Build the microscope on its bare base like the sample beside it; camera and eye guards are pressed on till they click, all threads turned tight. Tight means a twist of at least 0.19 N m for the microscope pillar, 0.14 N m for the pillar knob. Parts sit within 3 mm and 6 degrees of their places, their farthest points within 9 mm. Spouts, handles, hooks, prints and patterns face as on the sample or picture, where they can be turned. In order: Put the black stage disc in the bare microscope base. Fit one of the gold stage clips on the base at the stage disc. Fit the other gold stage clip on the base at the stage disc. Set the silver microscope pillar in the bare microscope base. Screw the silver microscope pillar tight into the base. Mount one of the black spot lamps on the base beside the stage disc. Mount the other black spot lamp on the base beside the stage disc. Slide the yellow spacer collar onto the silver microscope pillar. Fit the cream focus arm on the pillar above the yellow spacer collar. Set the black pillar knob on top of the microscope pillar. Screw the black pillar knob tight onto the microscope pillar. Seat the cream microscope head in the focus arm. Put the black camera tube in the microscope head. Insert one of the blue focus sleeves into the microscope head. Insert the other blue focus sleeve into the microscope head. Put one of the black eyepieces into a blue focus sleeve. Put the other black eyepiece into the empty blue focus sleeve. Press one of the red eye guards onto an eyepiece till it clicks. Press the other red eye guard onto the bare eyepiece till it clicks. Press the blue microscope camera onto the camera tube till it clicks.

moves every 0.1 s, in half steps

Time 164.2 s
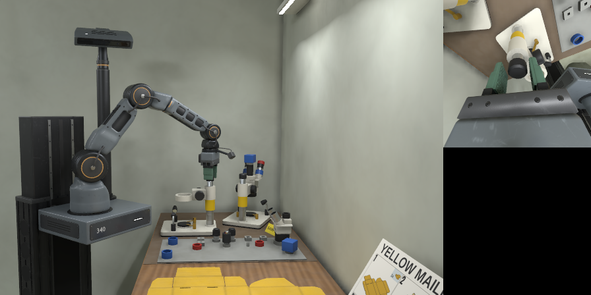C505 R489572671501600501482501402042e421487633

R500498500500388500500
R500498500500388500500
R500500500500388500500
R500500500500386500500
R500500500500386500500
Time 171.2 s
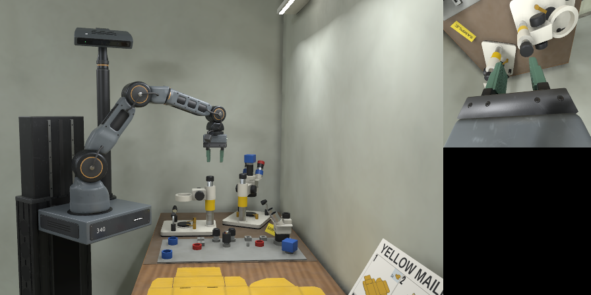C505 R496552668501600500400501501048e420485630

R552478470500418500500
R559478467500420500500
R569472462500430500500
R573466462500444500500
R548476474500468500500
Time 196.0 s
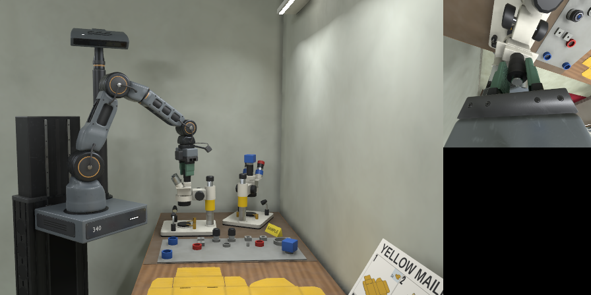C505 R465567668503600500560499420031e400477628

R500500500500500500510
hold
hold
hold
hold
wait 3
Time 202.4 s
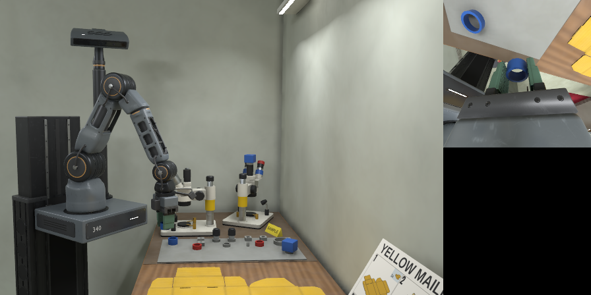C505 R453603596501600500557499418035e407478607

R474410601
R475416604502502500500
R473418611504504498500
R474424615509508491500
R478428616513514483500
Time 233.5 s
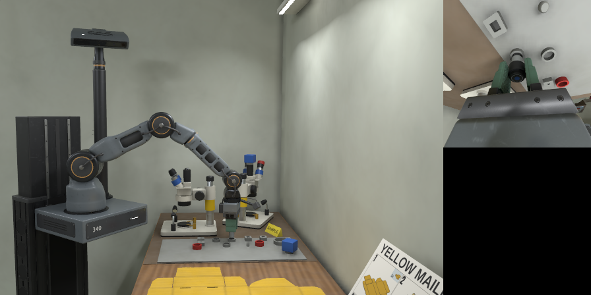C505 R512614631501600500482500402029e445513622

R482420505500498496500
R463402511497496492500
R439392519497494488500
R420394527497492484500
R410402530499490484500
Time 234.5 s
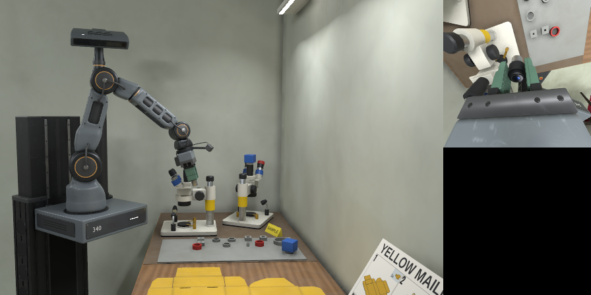C505 R474568645529596499497500400029e393474620

R391432541500486476500
R393440543502486476500
R403454542502486478500
R427478538500488482500
R453502534501492484500
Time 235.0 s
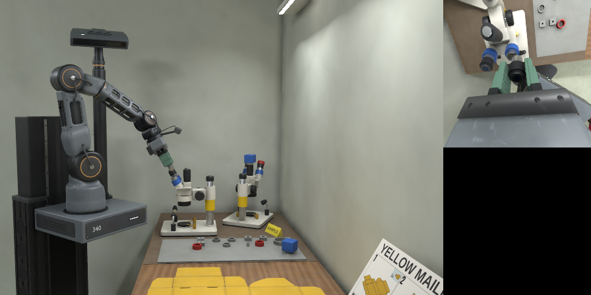C505 R447554656549587505509500400029e366473605

R484526525501494490500
R507538513
R515534507
R510520503
R504506500
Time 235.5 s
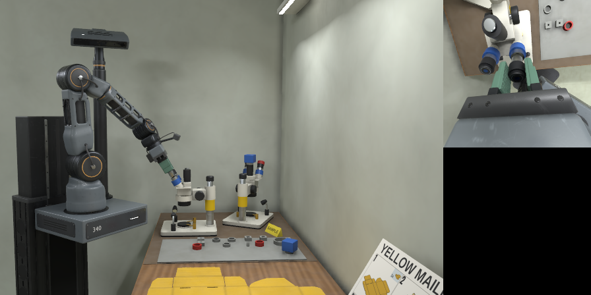C505 R448561659552585506511500401029e370472608

hold
hold
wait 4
R502504500500500498500
R506510501
hold
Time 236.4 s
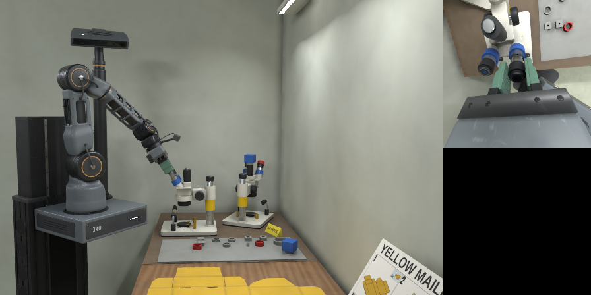C505 R448562659552585506511500401029e371472608

hold
hold
R508512499
R514524501
R514524501
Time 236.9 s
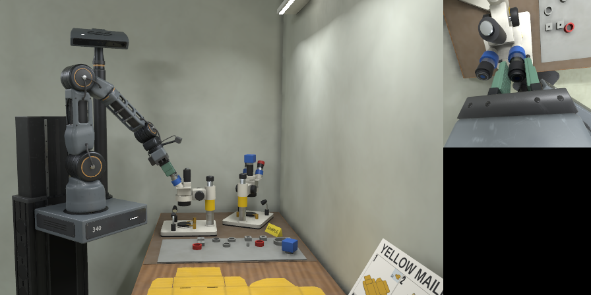C505 R450565659552585506511500401029e374472611

R510516501
hold
R502502500
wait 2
R500502500500500500510
hold
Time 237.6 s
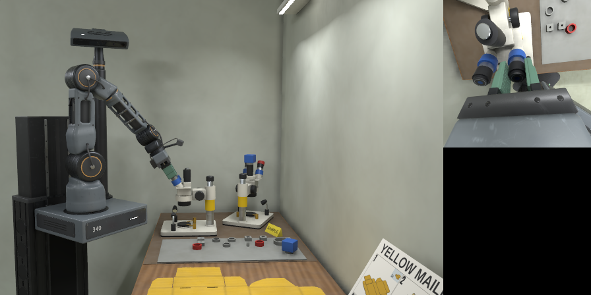C505 R451567660552585506511500401029e375472613

hold
hold
hold
hold
hold
hold
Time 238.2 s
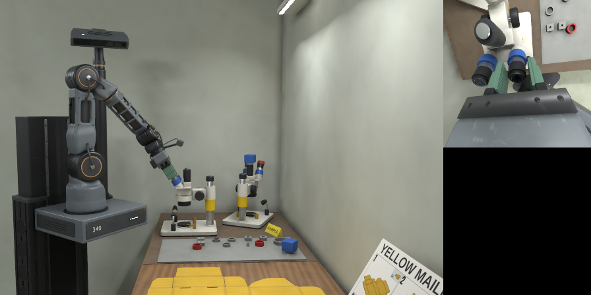C505 R451568660552585506511500401039e376472613

R490482499
R480464498
R471450494
R469448491500498502500
R476454480499490506500
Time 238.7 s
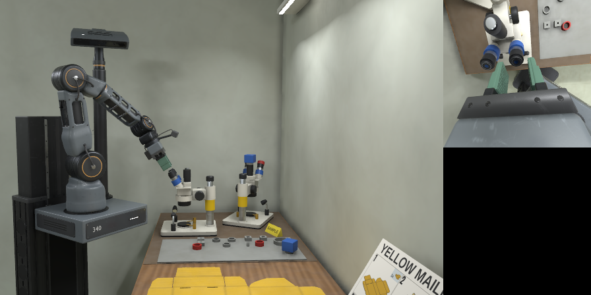C505 R445557658551585507513500401039e367473605

R487468467499482510500
R505490459497476512500
R518510456497472514507
R528526453495470514500
R534536449493470515500
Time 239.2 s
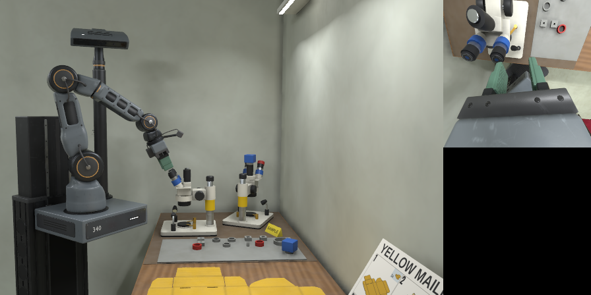C505 R449558646538591515535500406046e361474605

R539548443491466517500
R549558438489462517500
R556570431487456517500
R562582425484454519500
R566592422483454517500
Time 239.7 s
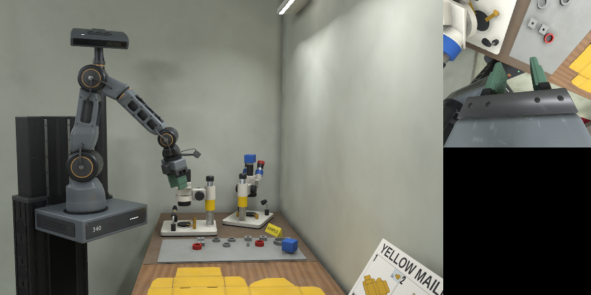C505 R461573630519597515563499422046e385472615

R566598424481454516500
R560604429481456514500
R557608433481460512500
R549610444485466509500
R540606456486474505500
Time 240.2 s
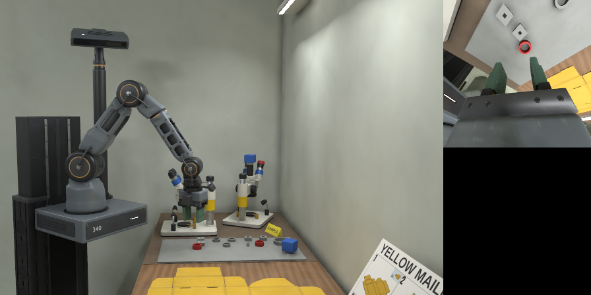C505 R477604611502600504588500452046e421486612

R524588474490484503500
R511566489494492501500
R504540498
R502520500
hold
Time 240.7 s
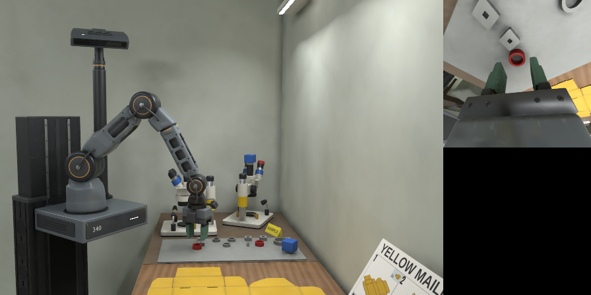C505 R480617608501600500590499456046e433496610

hold
hold
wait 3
R500518500500498500500
R500534500
R500540500
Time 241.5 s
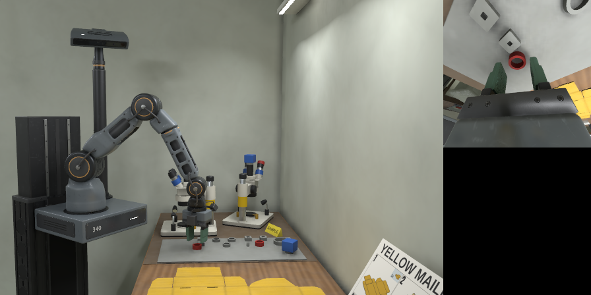C505 R480619609501600500590499457046e435498610

R500534500
R500524500
R500514500
hold
hold
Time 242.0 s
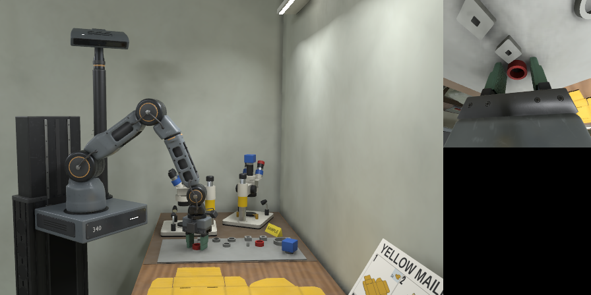C505 R480626609501600500590499457046e438502610

R500500500500500502460
R500500500500500502460
R500500500500500500460
hold
hold
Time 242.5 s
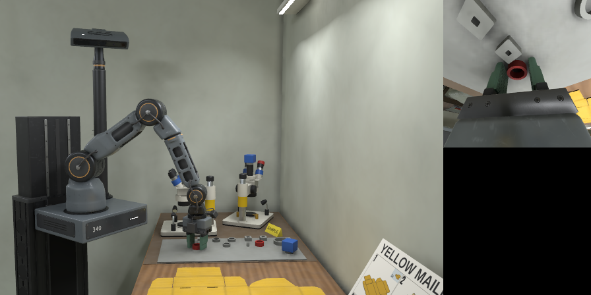C505 R480626609501600500590499457036e438502610

R500500500500500500464
hold
hold
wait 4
R500480500
R498456502
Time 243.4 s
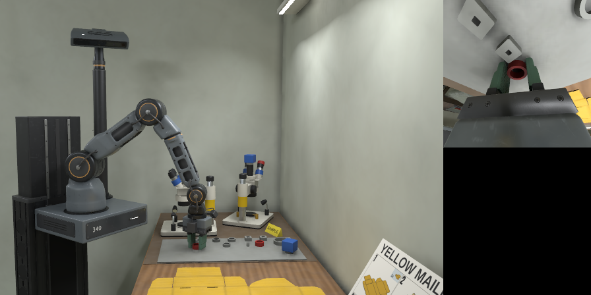C505 R480624609501600500590499457033e437501610

R489428511502506498500
R480410522506514498500
R467396537510520495500
R458392548513526493500
R451394556515532491500
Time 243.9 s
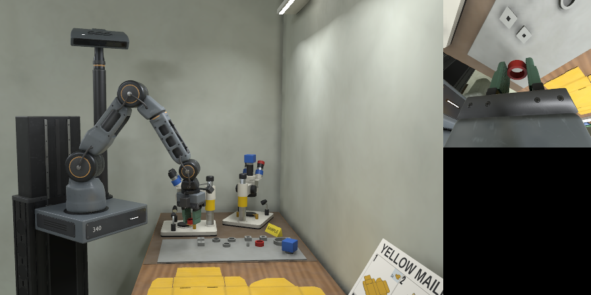C505 R474600616506600506584498445033e418484613

R447398561515536491500
R445402565517538489500
R443404567517538487500
R442408569515540483500
R442412569513540483500
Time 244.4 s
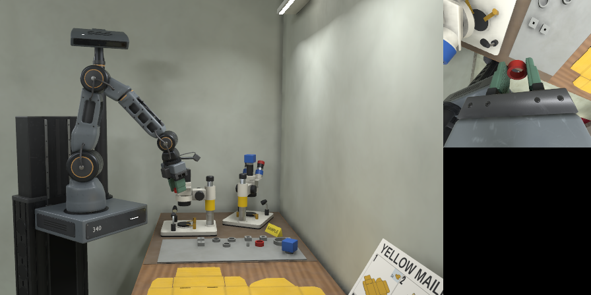C505 R461577631520597514563499422033e384472615

R449424564513538483500
R457434558511536485500
R462446553509532485500
R468454551507528485500
R472464547507528485500
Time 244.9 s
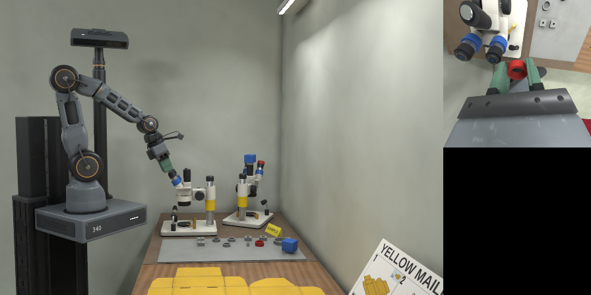C505 R447558648540591513533499405033e361474605

R478472546505528488500
R488488543503526488500
R499506540503522488500
R512526527503514492500
R519534514502508498500
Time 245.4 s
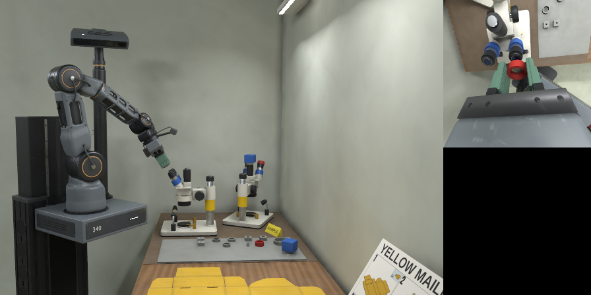C505 R445557658552585507513500401033e366473603

R516528505
R510516503
hold
R500502500500500498500
R500500498
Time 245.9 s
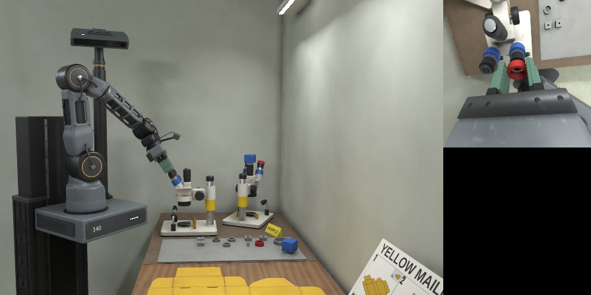C505 R448561659552585506511500401033e370472607

hold
hold
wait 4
R502504502
R504508502
R506510501
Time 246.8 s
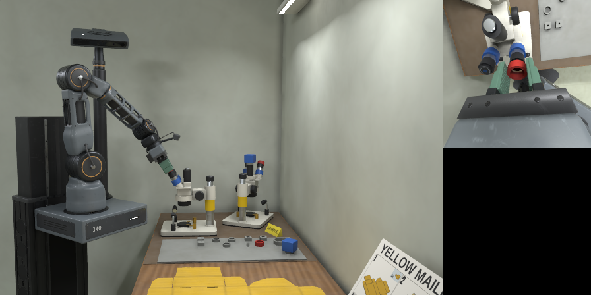C505 R448562659552585506511500401033e370472608

R506508499
R504506500
hold
hold
hold
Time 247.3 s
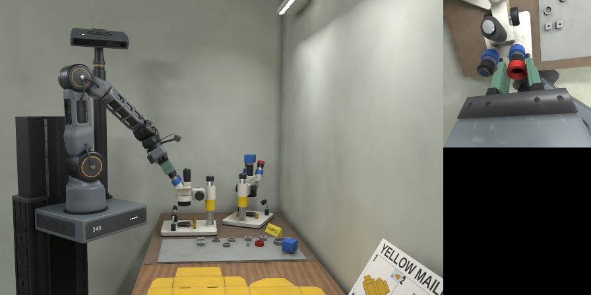C505 R449563659552585506511500401033e371472609

R504506502
R508512501500500502500
R510516501
R512520501
R514524501
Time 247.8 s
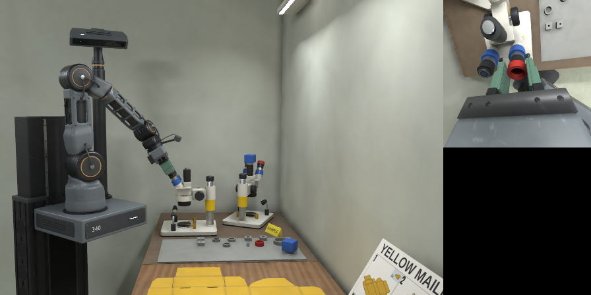C505 R449563659552585506511500401033e372472610

R516526503
R516528503
R516526501
hold
hold
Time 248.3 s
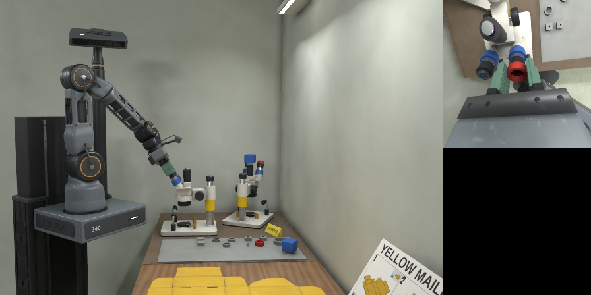C505 R449564659552585506512500401033e373472611

R510516501
R508512501
R504506500
R502502500
hold
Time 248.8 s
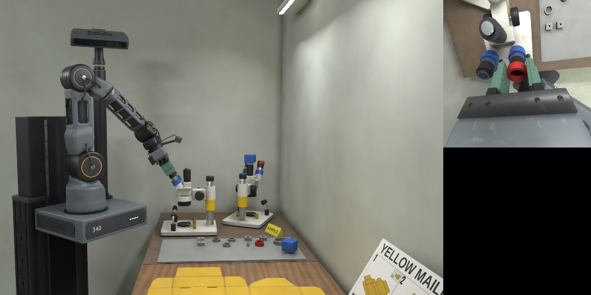C505 R449564659552585506511500401032e372472610

hold
hold
R502502500500500500500
R502502500500500500510
hold
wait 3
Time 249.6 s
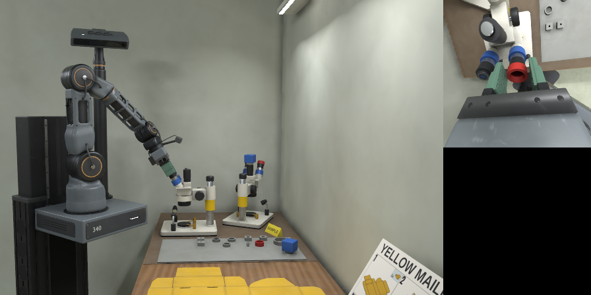C505 R450564659552585506511500401042e373472610

hold
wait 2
R490484499
R480466498
R474454496
R477450494
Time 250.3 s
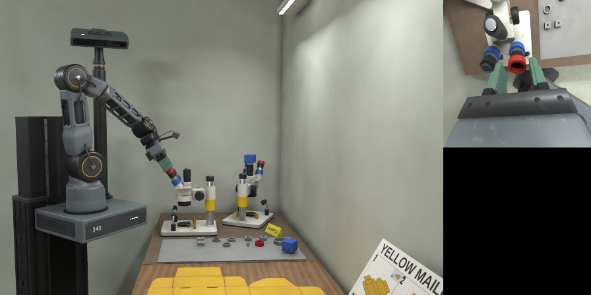C505 R446558659552585506511500401042e368473605

R503452486501504506500
R534460477499506510503
R572480468497508516500
R599502462498510520500
R613526458500512522500
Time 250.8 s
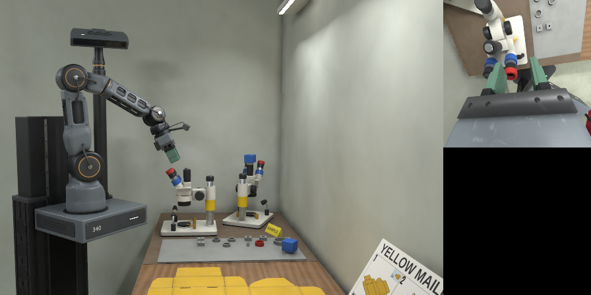C505 R458551652542591503506500400045e371472610

R615544458500512520500
R609562461500512518500
R601578465499510516500
R592594470499508514500
R578604473499508512500
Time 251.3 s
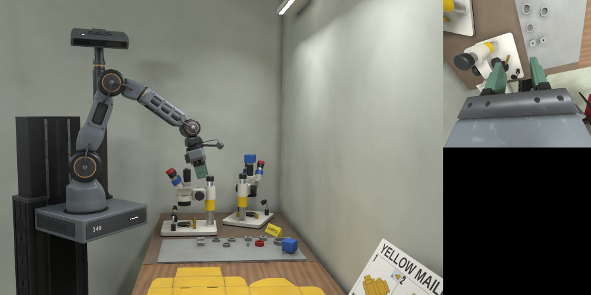C505 R486568642526597499496500400045e402477621

R558616479501506510500
R539618487501504506500
R520580494
hold
hold
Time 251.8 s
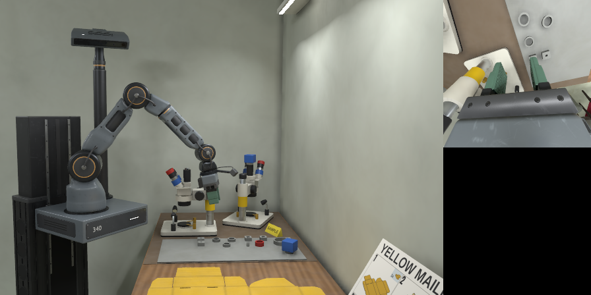C505 R495590639521598499493500400045e421487624

R498500500
hold
hold
B504500500
B515500500
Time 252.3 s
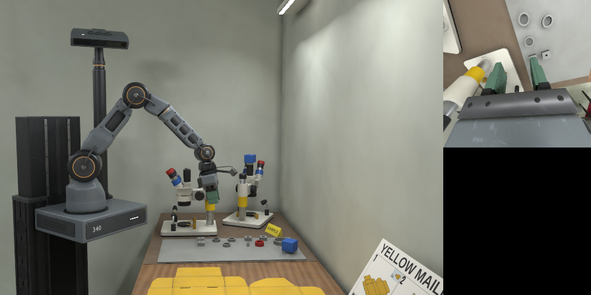C505 R495589639521598499493500400045e421487624

B530500500
B544500499
B553500499
B557500499
B556500500
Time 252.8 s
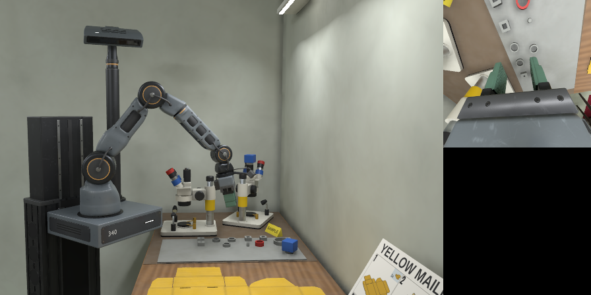C505 R514590626521598499493500400045e440487611

B550500500
B538500500
B523500500
hold
hold
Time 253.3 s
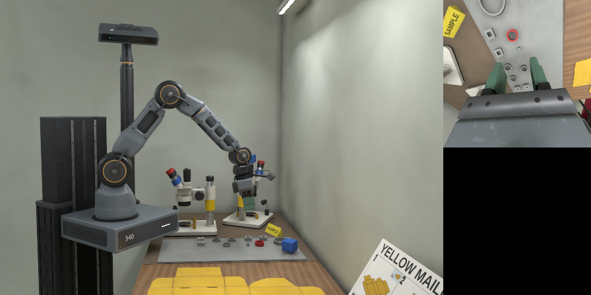C505 R528590616521598499493500400045e454487601

hold
hold
R510516501
R520532504500502504500
R533556507501506512500
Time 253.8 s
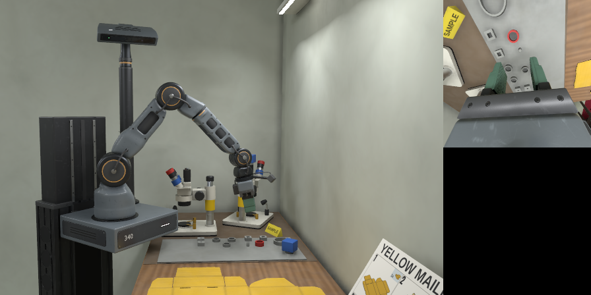C505 R530593617520598499492500400045e457489602

R541570509502510520500
R535582509504514526500
R527582508504514524500
R512568503503508516500
R504548502
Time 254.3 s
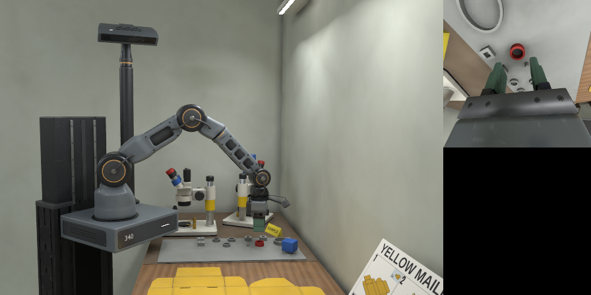C505 R538612619501600500482500402045e474508605

R500528500
R500514500500500500500
R500506500
R500502500
hold
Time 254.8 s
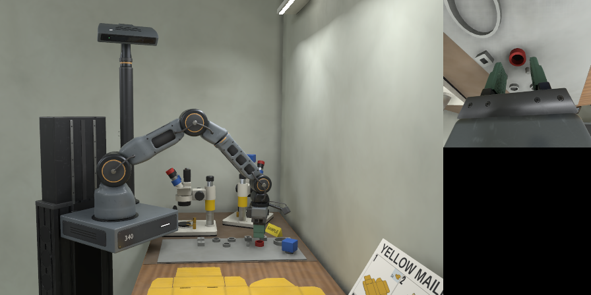C505 R538617619501600500482500402045e475510605

hold
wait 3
R500516498
R502532498500502500500
R502540498
R500534498
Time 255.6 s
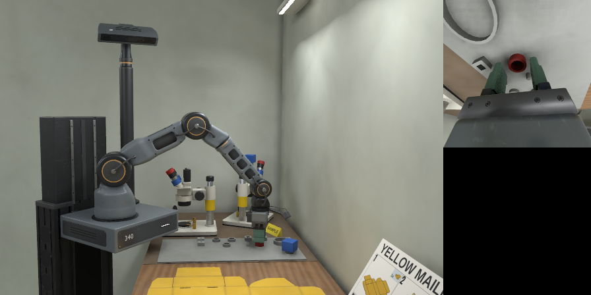C505 R538622619500600500482500402045e477514605

R500524500
R500514500
hold
hold
R500500500500500500460
R500500500500500500460
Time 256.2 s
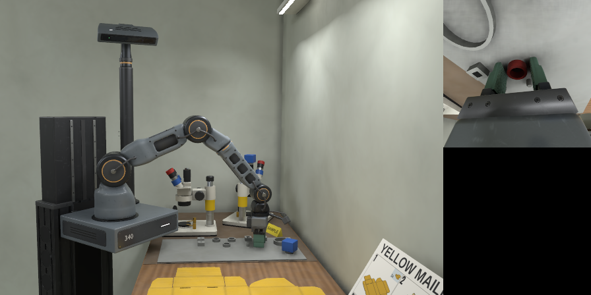C505 R538626619501600500481500402045e478516606

R500500500500500500460
hold
R500500500500500500460
R500500500500500500466
hold
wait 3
